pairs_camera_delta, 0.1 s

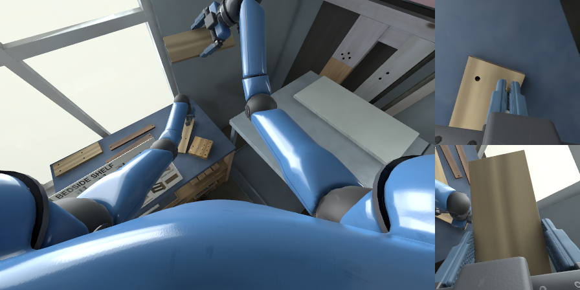R -67 -400 558, -72 11 69, -31 -93 -17, 90. L -185 -175 967, 0 23 97, 100 0 0, 6. Base. Head -2 62. Camera 1677, 0 -47 -88

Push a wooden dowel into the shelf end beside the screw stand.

R: position x=+0 y=+0 z=-1 rotation rx=+0.0 ry=+0.0 rz=+0.0 grip=-10 | L: position x=-1 y=+1 z=+3 grip=-6 | base forward=+0 left=+0 turn_left=+0.0
